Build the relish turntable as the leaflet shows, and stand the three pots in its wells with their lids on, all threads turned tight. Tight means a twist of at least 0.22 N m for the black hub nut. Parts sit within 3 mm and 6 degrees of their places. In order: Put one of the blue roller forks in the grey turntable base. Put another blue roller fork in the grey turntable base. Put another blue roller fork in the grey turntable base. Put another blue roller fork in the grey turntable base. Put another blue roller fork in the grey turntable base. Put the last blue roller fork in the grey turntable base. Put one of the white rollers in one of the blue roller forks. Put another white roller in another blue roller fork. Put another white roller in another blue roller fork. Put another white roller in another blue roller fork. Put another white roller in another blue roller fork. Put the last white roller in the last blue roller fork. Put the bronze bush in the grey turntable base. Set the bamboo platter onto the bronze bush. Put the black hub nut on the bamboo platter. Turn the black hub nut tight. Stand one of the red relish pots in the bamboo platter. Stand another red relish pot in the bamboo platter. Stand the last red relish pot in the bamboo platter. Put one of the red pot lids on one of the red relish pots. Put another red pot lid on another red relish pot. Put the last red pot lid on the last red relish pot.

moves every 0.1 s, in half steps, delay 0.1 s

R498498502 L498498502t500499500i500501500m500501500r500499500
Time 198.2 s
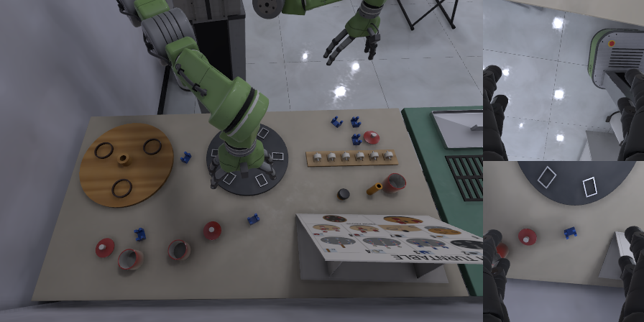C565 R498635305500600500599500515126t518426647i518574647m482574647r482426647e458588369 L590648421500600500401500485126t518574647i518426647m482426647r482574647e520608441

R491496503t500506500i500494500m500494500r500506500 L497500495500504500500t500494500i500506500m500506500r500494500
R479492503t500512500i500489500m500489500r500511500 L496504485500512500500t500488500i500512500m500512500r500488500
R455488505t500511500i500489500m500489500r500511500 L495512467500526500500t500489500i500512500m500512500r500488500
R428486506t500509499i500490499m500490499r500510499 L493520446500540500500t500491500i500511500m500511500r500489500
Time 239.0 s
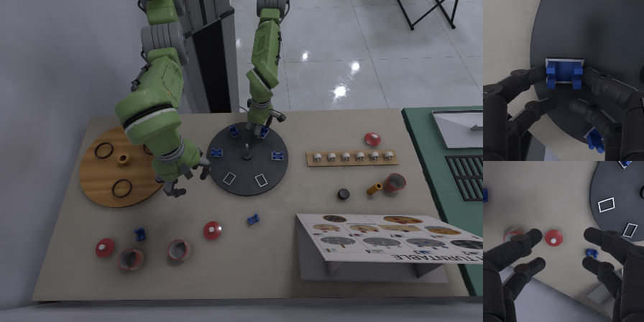C565 R464634302500600500577500563043t518470647i518530646m482530646r482470646e453597374 L512686371500600499445499417036t518527646i518474646m482484643r482516643e522615448

R481510495499484502500 L500464503t500499500i500501500m500493502r500507502
R463518485496468502500 L510458506t500496500m500496502r500504502
R443524475495454503500 L524460509m500498502r500502502
R425532465495442503500 L546466520
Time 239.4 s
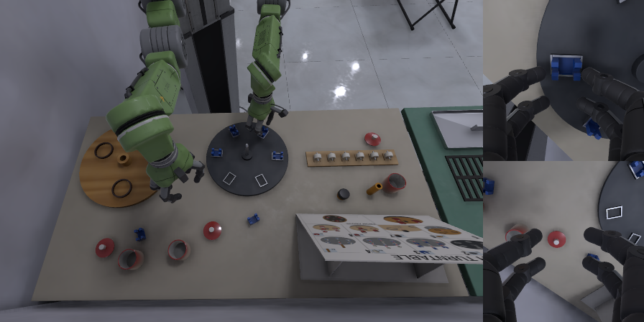C565 R457638298499600498563502578043t518470647i518530646m482530646r482470646e451599373 L514678372500600499445499417035t518525646i518474646m482476646r482524646e522613450

R413538461495432506500 L568470528
R408544457494426508500 L591476538
R407550455494424510500 L605480544
R408556457494426510500 L610486546
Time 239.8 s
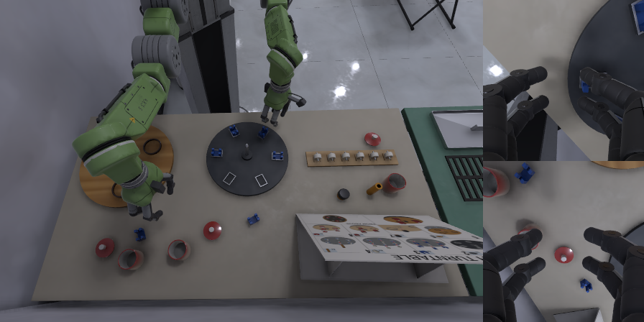C565 R439648289496600494517506598043t518470647i518530646m482530646r482470646e446602368 L532673379499600499445499417034t518525646i518475646m482475647r482525647e525611457

R409564460494428510500 L610490546
R417572462495434509500 L613494546
R431576468495444509500 L613498546
R451576477496462507500 L613502546503500497500
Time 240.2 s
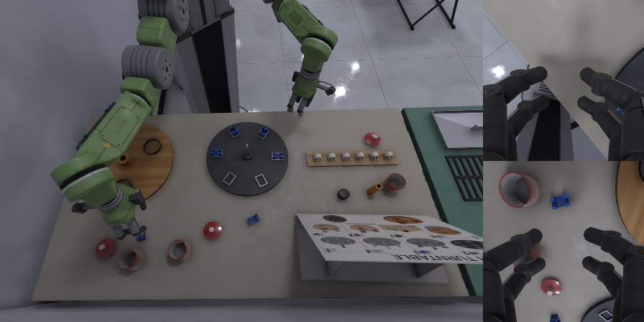C565 R422662281494599490470508595043t518470647i518530646m482530646r482470646e440605362 L554672388499600499445498417034t518525646i518475646m482475647r482525647e526609460

R471572488496476505500 L610504546
R487562497497488503500 L600504540501500498500
R496550502 L584506534
R500528503 L559506526
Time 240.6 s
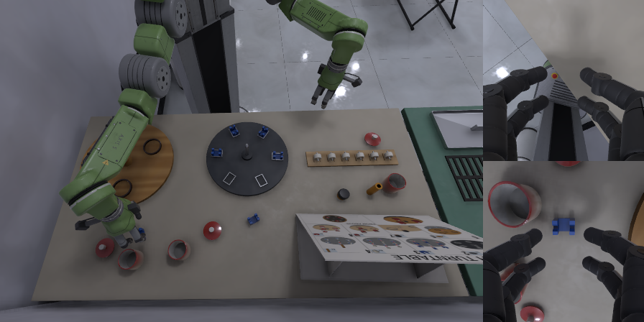C565 R417676279494599489459507591043t518470647i518530646m482530646r482470646e438609361 L575673395499600500445499417034t518525646i518475646m482475647r482525647e530609458

L536504517
L516502509
R500498503 L506500505
hold
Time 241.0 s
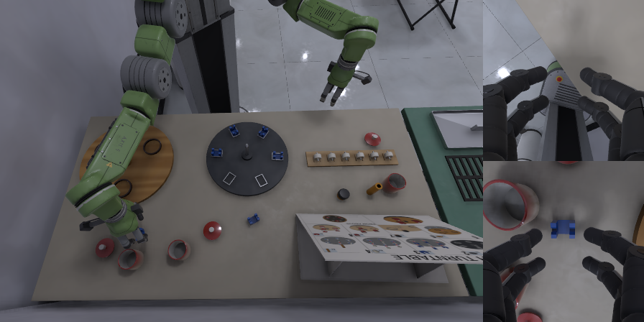C565 R417677279493599489460508591043t518470647i518530646m482530646r482470646e438609361 L580673398500600500445500417034t518525646i518475646m482475647r482525647e531609457

hold
hold
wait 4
R503504503501500496500
R507512501502500491500
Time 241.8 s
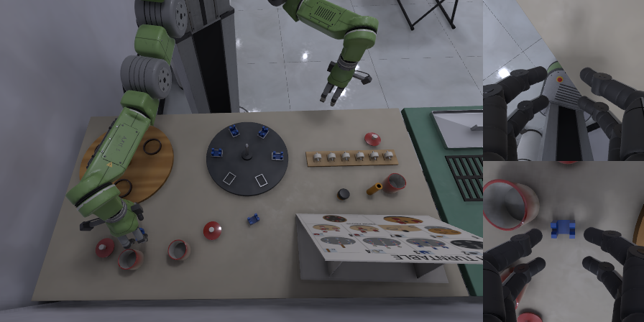C565 R418677279494599489460508591043t518470647i518530646m482530646r482470646e438609361 L579673397500600500445500417034t518525646i518475646m482475647r482525647e531609457

R509528502503500490500
R507538501503502490500
R505538504
R502528501500500497500
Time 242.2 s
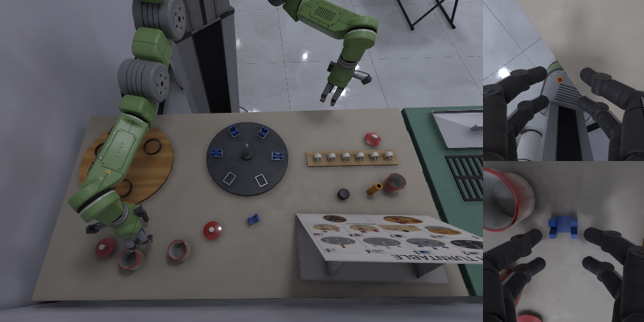C565 R419685278501600491461508592043t518470647i518530646m482530646r482470646e437610358 L579673397500600500445500417034t518525646i518475646m482475647r482525647e531609457

R500522503
R500516503t500503500i500498500m500498500r500502500
R500510503t500505500i500492500m500492500r500508500
Rt500505500i500495500m500495500r500505500
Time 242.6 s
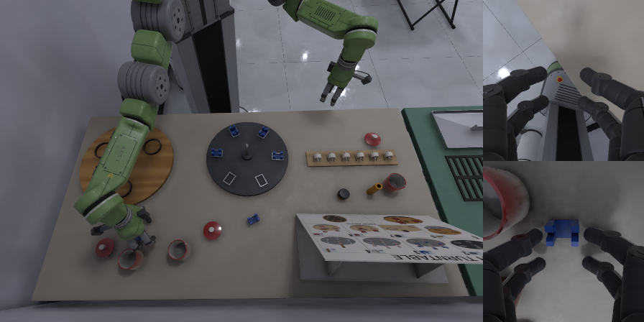C565 R419689279501600491461508592039t518473647i518528646m482528646r482473646e437611358 L580673397500600500445500417034t518525646i518475646m482475647r482525647e531609457

Rt500505500i500495500m500495500r500505500
R500498503t500505500i500495500m500495500r500505500
Rt500503499i500496499m500496499r500504499
Rt500508497i500487496m500489496r500511496
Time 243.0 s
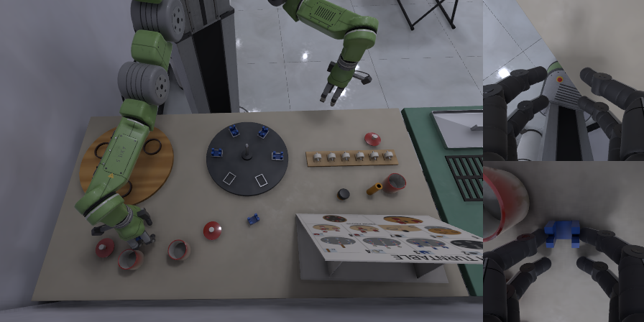C565 R419689278501600491461508592031t518477647i518524647m482521646r482479646e437611358 L579673397500600500445500417034t518525646i518475646m482475647r482525647e531609457

R500494503t500514495i500479492m500482493r500518493
R500474503t500516494i500477491m500482493r500518493
R502454504t500517494i500476491m500486495r500514495
R511450509500504500500i500477492m500494498r500506498
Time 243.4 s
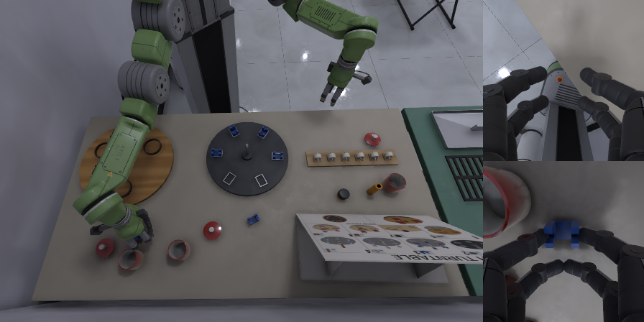C565 R419684279501600491461509592028t518478646i518522646m482506641r482494641e437610359 L579673397500600500445500417034t518525646i518475646m482475647r482525647e531609457

R526458516500510500500t500515495i500479493m500496499r500504499
R548470530500520500500t500513496i500481494m500498500r500502500
R570478544501530498500t500511497i500483495m500500501r500500501
R594486559503538500500t500510497i500485495m500502501r500498501
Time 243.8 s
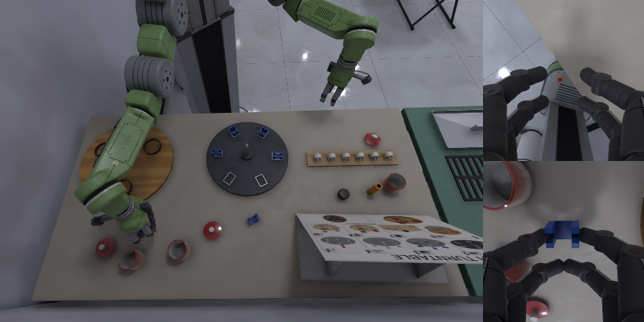C565 R428678284500600491473509596028t518478646i518522646m482507642r482493642e441612366 L579673397500600500445500417034t518525646i518475646m482475647r482525647e531609457

R608492567503544500500t500509497i500487496m500503501r500497501
R617498572501546498500t500508498i500490497m500505502r500495502
R617502572501548498500t500507499i500491498m500505502r500495502
R617504572501548498500m500504501r500496501
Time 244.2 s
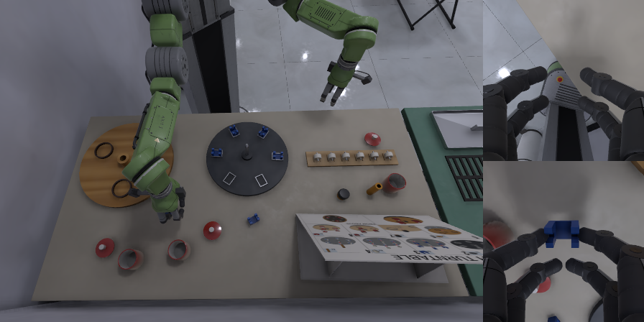C565 R451677298497600492505508600029t518477647i518522646m482511644r482489644e449616380 L580673398500600500445500417034t518525646i518475646m482475647r482525647e531609457

R615506571501548498500t500507498i500492498m500503501
R615510571500548500500t500505498i500492498m500503501r500497501
R614512570500546500500t500504498i500494498m500504501r500496501
R603510564501542498500
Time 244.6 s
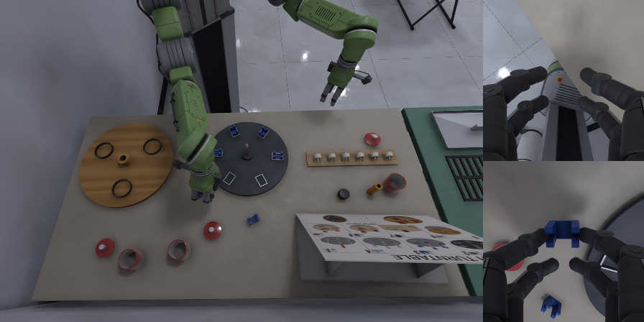C565 R475679312494600493538509592030t518477647i518523647m482515645r482485645e453619389 L580673398500600500445500417034t518525646i518475646m482475647r482525647e531609457

R586508554501536498500t500506498i500492498m500500499r500500499
R560508537501526498500t500509497i500487496m500494498r500506498
R538508524501516498500t500513496i500482494m500489496r500511496
R517502511i500481494m500490497r500510497
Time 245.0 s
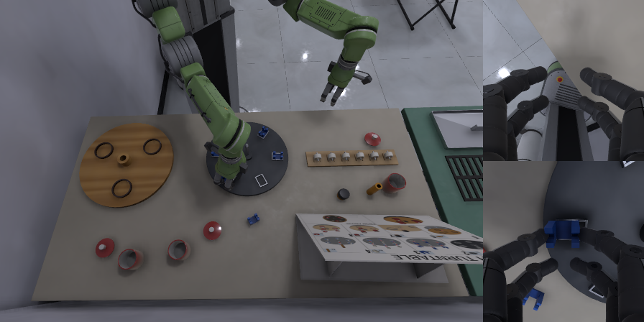C565 R489680320492600494555509583029t518478646i518523647m482511643r482489643e455621391 L580673398500600500445500417034t518525646i518475646m482475647r482525647e531609457

Rm500494498r500506498
R500500503t500510497i500484495m500500501r500500501
Rt500508497i500487496m500504501r500496501
R499502502t500506498i500491497m500507502r500493502
R498510499498502499500t500505499i500493498m500507502r500492502
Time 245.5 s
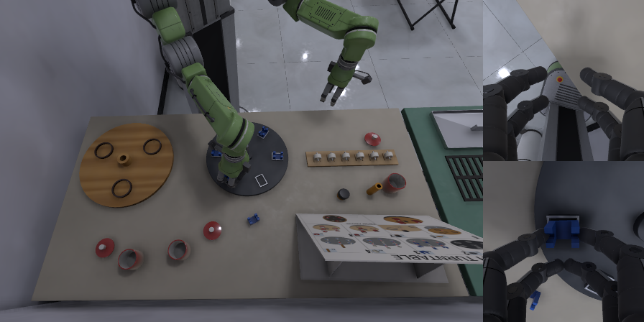C565 R489680321493600495556508583029t518477647i518522647m482509643r482491643e455621391 L580673398500600500445500417034t518525646i518475646m482475647r482525647e531609457

R500520497498504499500i500492498r500495502
R498518499t500509498i500488497m500498500r500502500
R498512499t500510497i500486496m500495499r500505499
R499510502
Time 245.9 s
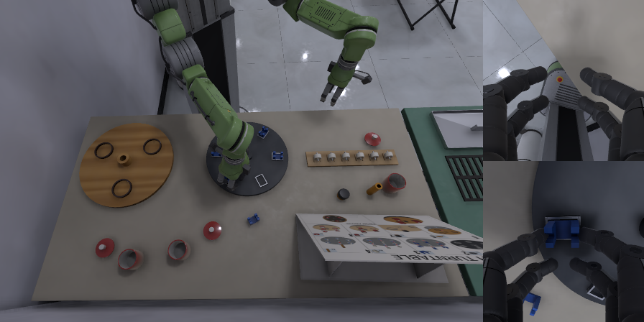C565 R489684320493600494557509582029t518477647i518522647m482513644r482487644e455622391 L580673398500600500445500417034t518525646i518475646m482475647r482525647e531609457

R499510502t500508497i500488496m500499499r500501499
Rt500506498i500491497m500503501r500497501
Rt500505499i500493498m500506502r500494502
hold
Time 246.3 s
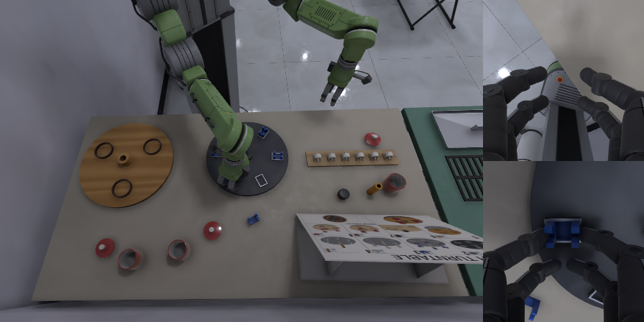C565 R489685320493600494557509582029t518477647i518523647m482512644r482488644e455622391 L580673398500600500445500417034t518525646i518475646m482475647r482525647e531609457

Rt500506498i500492498m500502500r500498500
Rt500505499i500494499
Rt500502500i500498500m500499500r500501500
Rt500499500i500501500
Rt500498500i500501500m500501500r500499500
Rt500498500i500502500m500502500r500498500
Rt500497500i500502500m500503500r500497500
R499494502t500498500
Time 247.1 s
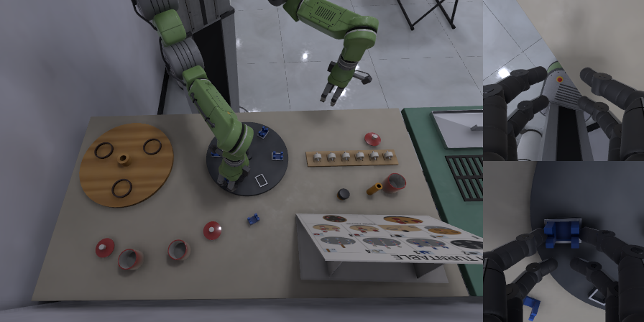C565 R489686320493600494557509582034t518475647i518525647m482516645r482484645e455622391 L580673398500600500445500417034t518525646i518475646m482475647r482525647e531609457

R499480502t500494500i500507500m500511501r500489501
R500464500t500496499i500505499m500512501r500488501
R504460493501504498500t500498499r500490501
R510468482501508498500m500506501r500494501
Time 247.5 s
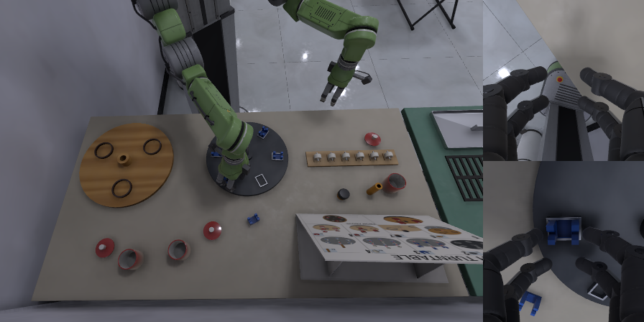C565 R489681320493600494557509581044t518470647i518530646m482526646r482474646e455621390 L580673398500600500445500417034t518525646i518475646m482475647r482525647e531609457

R518478463501514498500
R528484445501520496500
R535490427501528496500
R541494417502532494500
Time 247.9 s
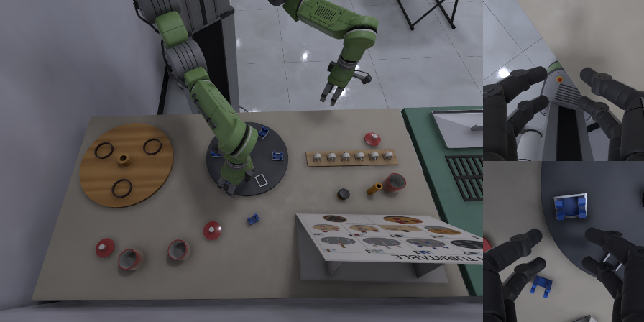C565 R494677311495600496567506574044t518470646i518531646m482529647r482470647e461618379 L580673398500600500445500417034t518525646i518475646m482475647r482525647e531609457

R543498411502534494500
R542500413501532493500
R539504423500530494500
R530506436500524494500
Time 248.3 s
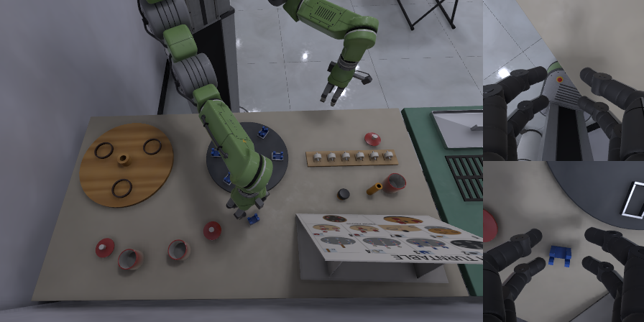C565 R503677293498600499582502557044t518470646i518531646m482529647r482470647e470612360 L580673397500600500445500417034t518525646i518475646m482475647r482525647e531609457

R522508456500518497500
R512508473500512497500
R506504490
hold
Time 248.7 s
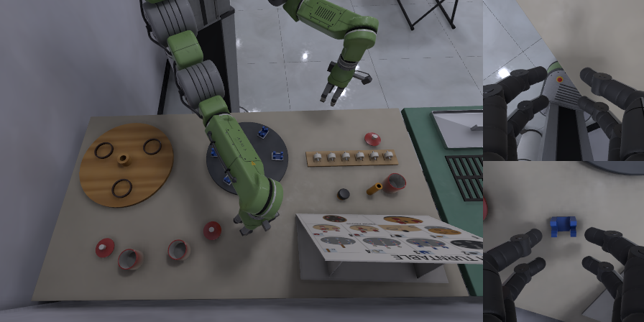C565 R507679284500600501589500547044t518470646i518531646m482529647r482470647e473609353 L580673397500600500445500417034t518525646i518475646m482475647r482525647e531609458

hold
R500516503
R500534503498498499500
R500538503
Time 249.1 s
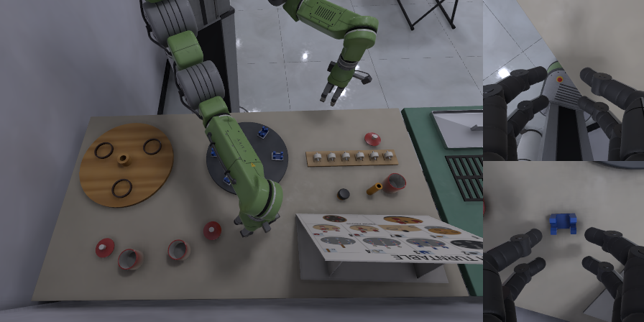C565 R507681284500600500588500547044t518470646i518531646m482529647r482470647e473610353 L580673398500600500445500417034t518525646i518475646m482475647r482525647e531609458

R500530500
R499524502
R497520503t500502500i500498500m500497500r500503500
R499510502t500508500i500493500m500495500r500505500
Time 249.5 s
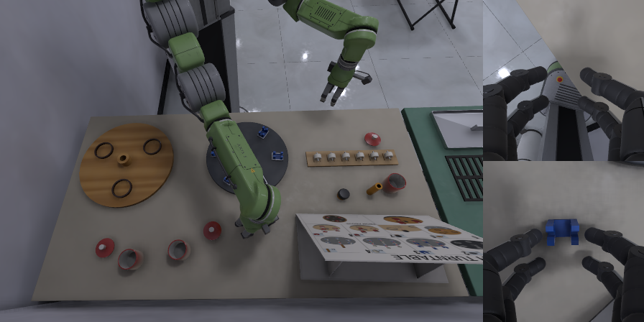C565 R507688284500600500588500547044t518470646i518531646m482529647r482470647e473610352 L580673397500600500445500417034t518525646i518475646m482475647r482525647e531609458

Rt500510500i500490500
Rt500504500i500496500m500495500r500505500
Rm500495500r500505500
Ri500501500r500505500
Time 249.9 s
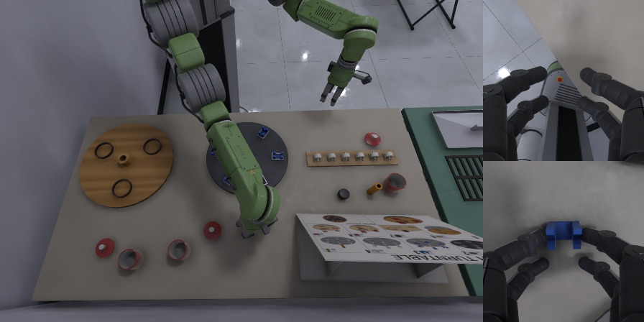C565 R507689284500600500588500547032t518477647i518525646m482524647r482476646e473610352 L580673398500600500445500417034t518525646i518475646m482475647r482525647e531609458

Rt500507498i500491498m500493498r500507498
Rt500513496i500482495m500486495r500514495
Rt500517494i500476492m500480492r500519492
R500496503m500485493
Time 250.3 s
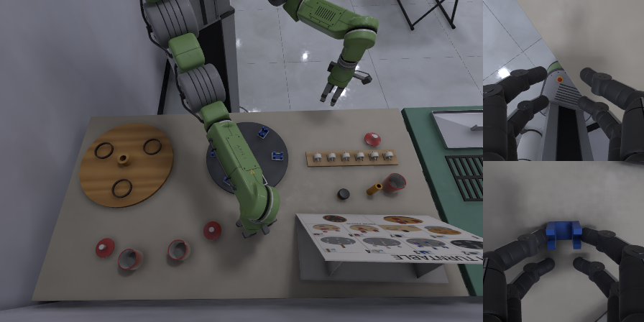C565 R507689284500600500588500547029t518478646i518523646m482513644r482487643e473610352 L580673398500600500445500417034t518525646i518475646m482475647r482525647e531609458

R500490503t500517494m500492497r500508497
R500484506500496500500t500515496i500481494m500499500r500501500
R501480511500490500500t500513496i500483495m500501501r500499501
R503478521500478500500t500511497i500485496m500503502r500497502
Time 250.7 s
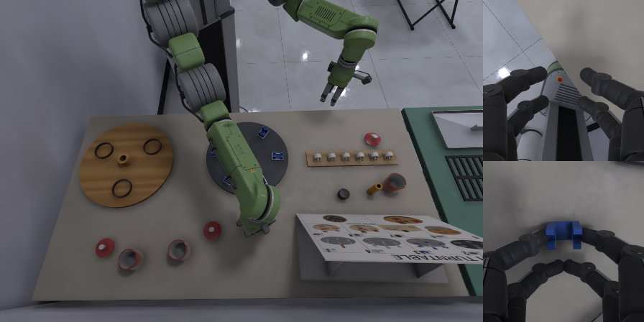C565 R508687285500600500587500549028t518479647i518524646m482507641r482493641e473611353 L580673397500600500445500417034t518525646i518475646m482475647r482525647e531609458

R507476535500464500500t500508497i500488496m500505502r500495502
R510476547500448500500t500506499i500491498m500507503r500493503
R512480560500436500500t500505498i500493498m500508502r500492502
R514484564500430500500t500504499i500494499m500506502r500493502
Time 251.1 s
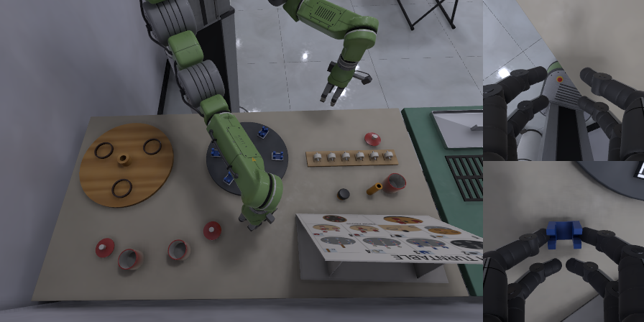C565 R509683292501600499569500572030t518478647i518524647m482512644r482488644e471614361 L580673398500600500445500417034t518525646i518475646m482475647r482525647e531609458

R516486565500428500500m500505501
R516490565502426501500t500506498i500491498m500500501r500500501
R514494564502426501500t500508498i500488497m500496499r500504499
R514498564500428500500t500509497i500487496m500494498r500506498
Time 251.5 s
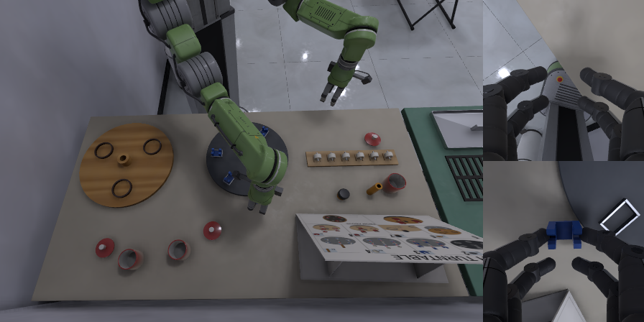C565 R513680305500600500524500597030t518478647i518524647m482517645r482483645e469616371 L580673398500600500445500417034t518525646i518475646m482475647r482525647e531609457

R514500567500428500500i500488496m500496498r500504498
R512500563502432501500t500507498i500490497m500500499r500500499
R510500553502440501500t500506498i500491498m500503501r500497501
R508502540500454500500i500492498
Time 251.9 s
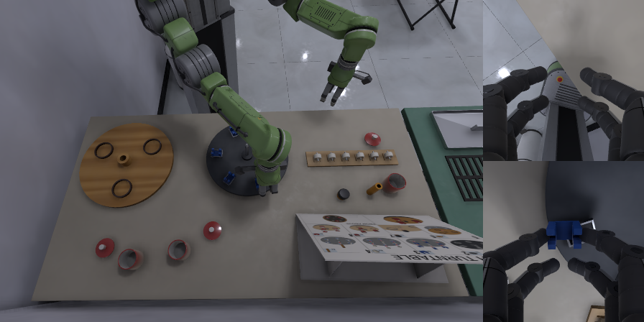C565 R516680318500600500475500597029t518479647i518524647m482513643r482487644e467618379 L580673398500600500445500417034t518525646i518475646m482475647r482525647e531609457

R505504528501468498500i500491498
R504502514501482498500t500507498i500489497m500499500r500501500
R500500506
hold
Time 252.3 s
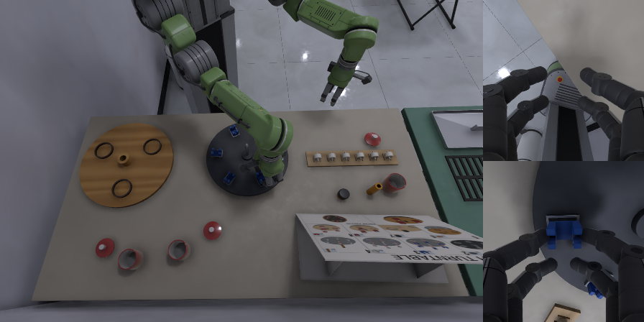C565 R517681323501600500456500590030t518479647i518524647m482514644r482485645e466618382 L580673398500600500445500417034t518525646i518475646m482475647r482525647e531609457

Ri500490497
hold
Rt500506498i500491497m500502500r500499500
Rr500498500
R497500500i500492498
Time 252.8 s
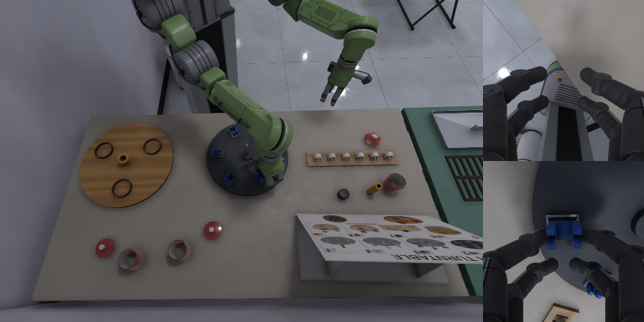C565 R517681323501600500456500590030t518478647i518524647m482515644r482485644e466618382 L580673398500600500445500417034t518525646i518475646m482475647r482525647e531609457

Rt500507498i500490498m500499500r500501500
Rt500509497i500487496m500496499r500503499
Ri500486496r500504499
Ri500487496
R499500502t500508498i500488497m500499500r500501500
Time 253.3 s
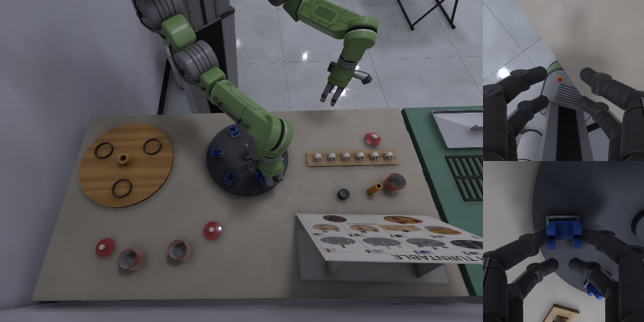C565 R517681323501600500456500590029t518479647i518524647m482512644r482488644e466618382 L580673398500600500445500417034t518525646i518475646m482475647r482525647e531609457

R500510500t500507498i500489497m500501500r500499500
R501518498500500503500i500490498m500503501r500497501
R500518500t500506498i500491498m500504501
R500512500i500492498r500497501
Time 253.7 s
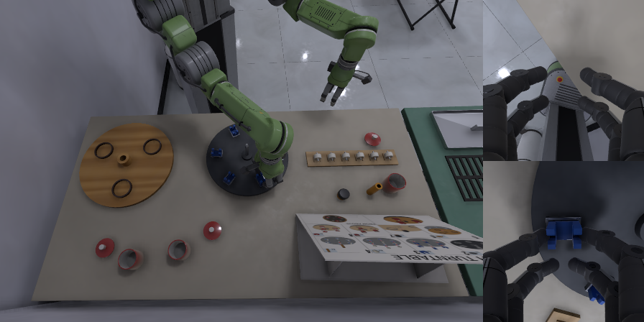C565 R517684323499600501456499590030t518479647i518524647m482514644r482486644e467618381 L580673398500600500445500417034t518525646i518475646m482475647r482525647e531609457

R499510502
R499508502i500491497m500499500r500499500
Rt500507498i500489497r500502500
R499502502i500488496m500497499r500503499
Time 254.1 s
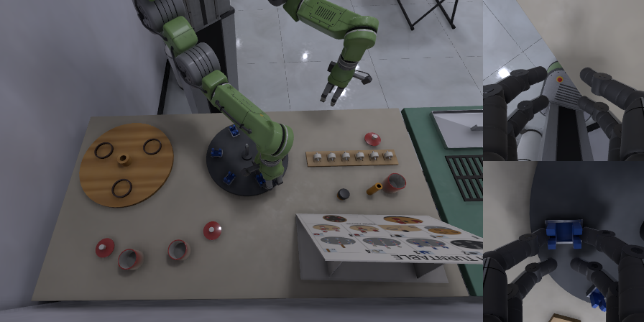C565 R517686323499600500456499590029t518479647i518524647m482514644r482485645e467619381 L580673398500600500445500417034t518525646i518475646m482475647r482525647e531609457

Rt500508497
Rt500508498i500489497m500499500
Rt500506498i500492498r500499500
R499498502t500502499i500497499r500499500
Rt500499500i500501500m500501500
Rt500499500i500501500m500502500r500498500
Rt500498500i500502500m500503500r500497500
Rt500497500i500502500m500503500r500497500
R499496502t500494500i500505500m500508501r500492501
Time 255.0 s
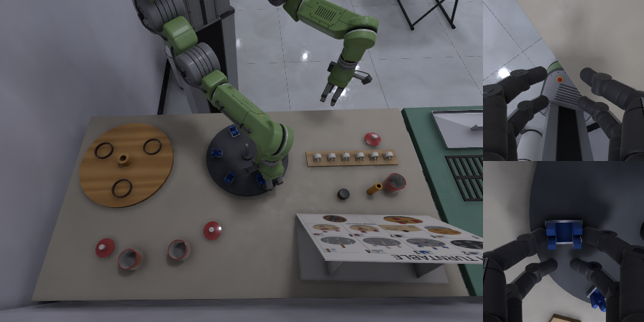C565 R517686323499600500456499590035t518476647i518527647m482516644r482484644e467619381 L580673398500600500445500417034t518525646i518475646m482475647r482525647e531609457

R499480502m500511502r500490502
R500464503t500501500i500498500m500506502r500494502
R508460506501494498500i500495500m500503501r500497502
R518466513501486498500m500501501r500499501
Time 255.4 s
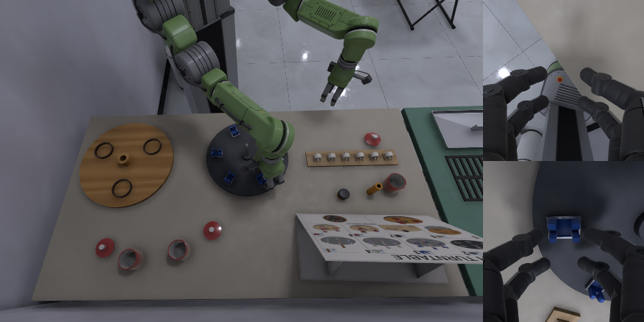C565 R517680323500600501455499589037t518474647i518527647m482524646r482476646e467618381 L580673398500600500445500417034t518525646i518475646m482475647r482525647e531609457

R537472521500474497500i500498500
R555478531498462496500
R573484541500448494500
R585490548500440494500
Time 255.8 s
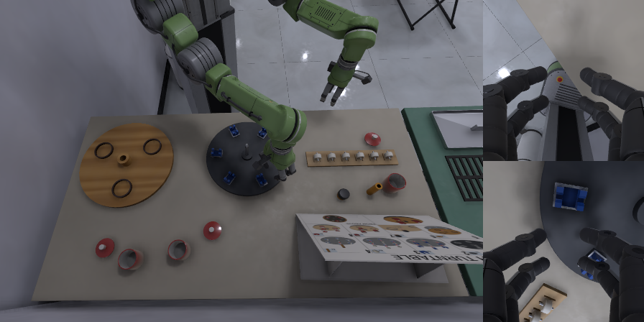C565 R528676329502600500433501574034t518475647i518525647m482525647r482475647e471616381 L580673398500600500445500417034t518525646i518475646m482475647r482525647e531609457

R591494550498436493500
R591498550496436492500
R589500549496436492500
R587506549496438492500
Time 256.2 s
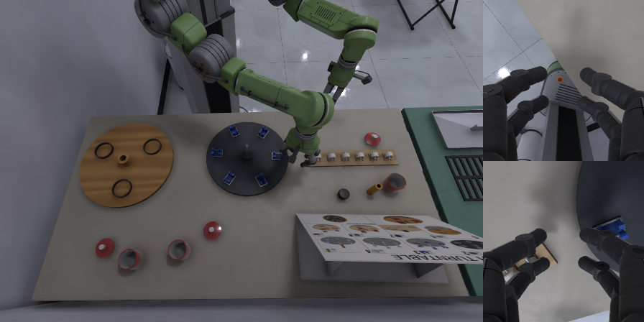C565 R547676339506600500407505537034t518475647i518525647m482525647r482475647e479613382 L580673398500600500445500417034t518525646i518475646m482475647r482525647e531609457

R579506543496444492500
R566508537495452493500
R546506526497466495500
R527508518498480496500
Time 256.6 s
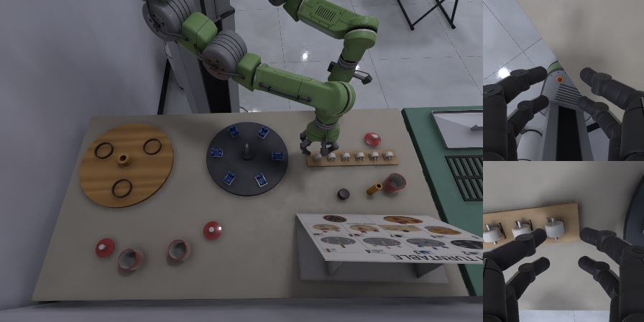C565 R562677346509600500400509503034t518475647i518525647m482525647r482475647e487612382 L580673398500600500445500417034t518525646i518475646m482475647r482525647e531609457

R511504509500492497500
hold
hold
hold
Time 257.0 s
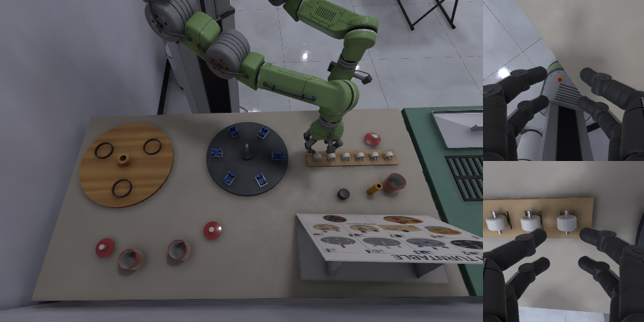C565 R563678348510599500401510499034t518475647i518525647m482525647r482475647e488612382 L580673398500600500445500417034t518525646i518475646m482475647r482525647e531609457

hold
hold
R498498499
hold
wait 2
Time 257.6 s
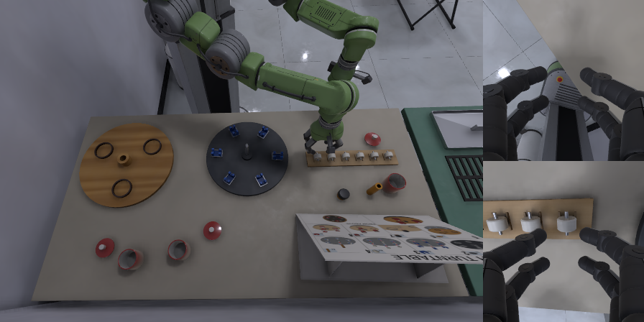C565 R563678347510599500401510500034t518475647i518525647m482525647r482475647e488612382 L580673398500600500445500417034t518525646i518475646m482475647r482525647e531609457

R496516502500498500500
R496532502
R496538502
R499530502
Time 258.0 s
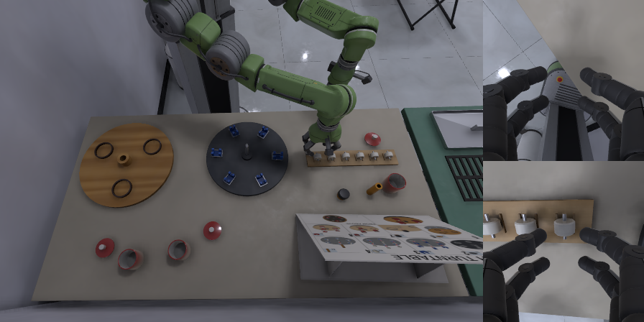C565 R563683347510599501401510499034t518475647i518525647m482525647r482475647e488613382 L580673398500600500445500417034t518525646i518475646m482475647r482525647e531609457

R499524502498500499500
R499520502t500503500i500497500m500497500r500503500
R497512500t500505500i500495500m500494500r500505500
Rt500505500i500495500
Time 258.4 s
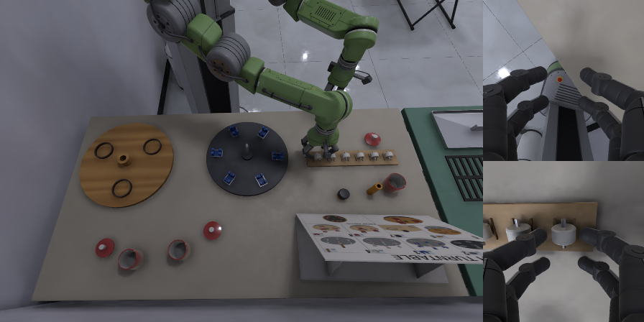C565 R563688347510599500401510499029t518478647i518523647m482523647r482478647e488614382 L580673398500600500445500417034t518525646i518475646m482475647r482525647e531609457

R497500500t500505500i500495500m500494500r500505500
Rt500505500i500495500r500505500
Rt500504498i500495498m500495498r500504498
Rt500508496i500488495m500489495r500511495
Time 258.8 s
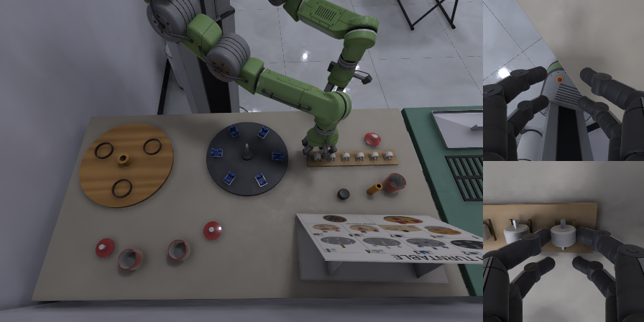C565 R563688347511599500401511499023t518481647i518520647m482517647r482483646e488614382 L580673398500600500445500417034t518525646i518475646m482475647r482525647e531609457

R497496500t500512495i500482493m500484493r500515494
R497478500t500513495i500481493m500486494r500513495
R497458500
R488454498500502500500t500514495i500480492m500493497r500507497
